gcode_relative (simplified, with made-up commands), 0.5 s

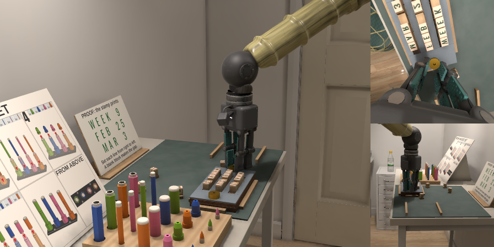R 655 49 829, 0 1 -100, 99 11 0, 23. Camera -220 688 1236, 84 -47 -27, -49 -87 -3

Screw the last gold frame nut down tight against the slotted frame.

G91 G1 X-13.2 Y5.7 Z-0.2 A-0.3 B0.1 C-55.1 S21.0
